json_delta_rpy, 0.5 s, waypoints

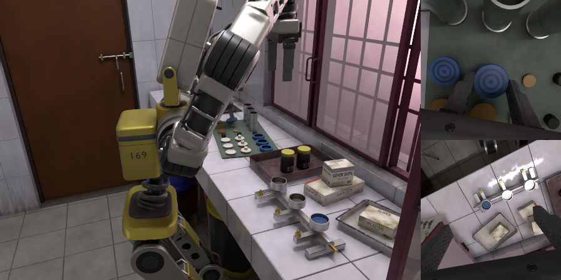R 303 -157 1324, 0 0 -100, 0 100 0, 110. L 344 727 891, 25 -2 -97, -8 -100 0, 44. Base. Camera 40 -963 1506, 10 91 -40, 99 -12 -4

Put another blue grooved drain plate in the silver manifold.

{"right": {"position": {"x": 0.0, "y": 0.0, "z": 0.2}}, "left": {"position": {"x": 2.9, "y": -67.6, "z": 84.5}, "rotation": {"roll": -0.3, "pitch": 0.1, "yaw": 1.1}, "grip": 0.37}}
